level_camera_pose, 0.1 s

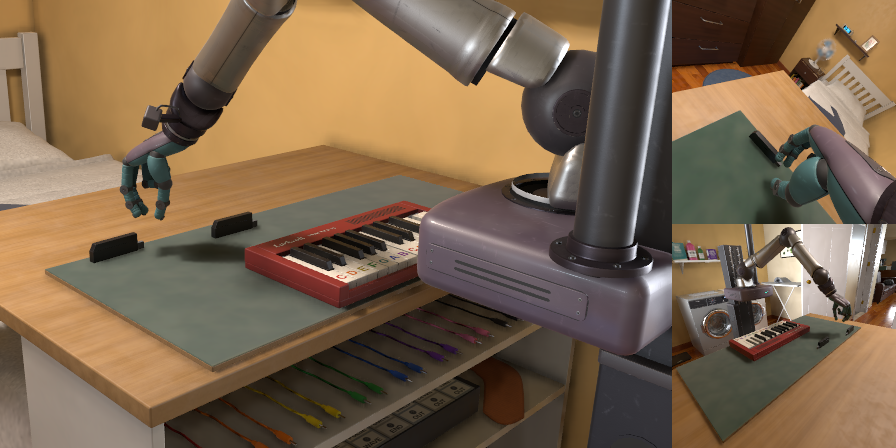R -284 405 1232, 1 100 -2, -89 2 46, 22, tips 15 28 125, 24 65 126, 6 66 125, -10 40 66, -22 39 60. Base. Camera 496, 1 32 95, 100 -3 0
R429601558501600498411502546022t500500500i500500500m500500500r500500500l500500500 B500500500

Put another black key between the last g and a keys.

R419601562500600500423500564022t500501500i501500500m500499500r500501500
